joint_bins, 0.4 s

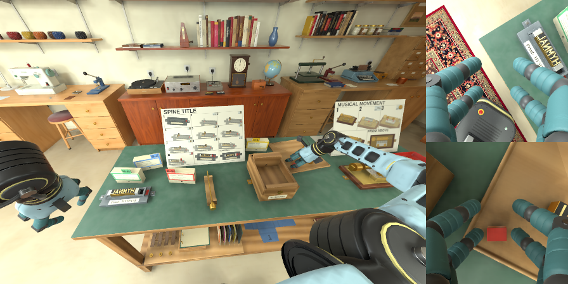R joints 106 107 -121 76 -69 53 -139, 361 -659 41, 46 8 -88, 16 -99 0, 32, tips 19 -24 131, 19 24 131, -19 24 131, -19 -24 131. L joints 105 48 -94 120 -105 98 13, 477 194 221, 39 26 -88, 55 -84 0, 32, tips 19 24 131, 19 -24 131, -19 -24 131, -19 24 131. Torso joints 663. Base. Head -30 39. Camera 127 -45 579, 67 -39 -63, -50 -86 0

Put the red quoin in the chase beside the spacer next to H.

128 128 128 128 128 128 128 74 128 128 128 128 128 128 128 120 127 128 137 127 128 128 128 128 128 128 128 72 128 128 128 128 128 128 128 128 128 128 128 128 128 128 128 128 128 128
